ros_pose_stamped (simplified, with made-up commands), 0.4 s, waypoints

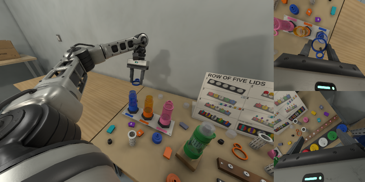R 461 -359 1109, 49 -9 -87, -17 -99 0, 110. L 436 393 1034, -23 -8 -97, -33 94 0, 49. Base. Head 44 33. Camera 103 62 1278, 60 58 -55, 70 -71 0
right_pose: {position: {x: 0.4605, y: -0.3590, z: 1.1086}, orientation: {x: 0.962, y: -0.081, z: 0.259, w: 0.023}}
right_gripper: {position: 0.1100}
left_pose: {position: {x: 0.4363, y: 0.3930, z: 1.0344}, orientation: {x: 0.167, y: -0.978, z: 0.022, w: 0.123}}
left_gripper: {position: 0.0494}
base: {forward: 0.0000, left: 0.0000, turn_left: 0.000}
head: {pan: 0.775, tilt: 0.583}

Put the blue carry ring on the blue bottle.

right_pose: {position: {x: 0.4605, y: -0.3588, z: 1.1086}, orientation: {x: 0.962, y: -0.081, z: 0.259, w: 0.024}}
left_pose: {position: {x: 0.4176, y: 0.4052, z: 0.9951}, orientation: {x: 0.025, y: -0.991, z: 0.003, w: 0.129}}
left_gripper: {position: 0.0395}
